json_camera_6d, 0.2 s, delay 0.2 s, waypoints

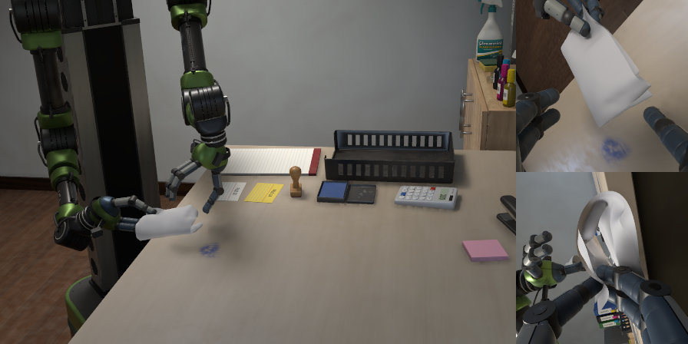R -263 104 1672, 98 2 -21, 9 85 51, 0, tips 0 -7 146, 12 3 147, -12 4 147. L -161 66 1615, -43 90 4, 75 33 57, 86, tips 0 52 146, 12 -51 147, -12 -51 147. Camera 714, -6 -93 -36
{"right": {"position": [-0.263, 0.104, 1.672], "rotation": [-0.192, 0.522, -0.831, 0.093, 0.853, 0.514], "gripper": 0.000, "thumb": [0.000, -0.007, 0.146], "index": [0.012, 0.003, 0.147], "middle": [-0.012, 0.004, 0.147]}, "left": {"position": [-0.161, 0.066, 1.615], "rotation": [-0.502, -0.281, 0.818, 0.747, 0.335, 0.574], "gripper": 0.086, "thumb": [0.000, 0.052, 0.146], "index": [0.012, -0.051, 0.147], "middle": [-0.012, -0.051, 0.147]}}

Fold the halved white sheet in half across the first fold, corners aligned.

{"right": {"position": [-0.262, 0.105, 1.672], "rotation": [-0.192, 0.522, -0.831, 0.093, 0.853, 0.514], "gripper": 0.000, "thumb": [0.000, 0.010, 0.137], "index": [0.012, -0.011, 0.140], "middle": [-0.012, -0.010, 0.140]}, "left": {"position": [-0.174, 0.096, 1.620], "rotation": [-0.562, -0.269, 0.782, 0.700, 0.349, 0.623], "gripper": 0.086, "thumb": [0.000, 0.052, 0.146], "index": [0.012, -0.051, 0.147], "middle": [-0.012, -0.051, 0.147]}}
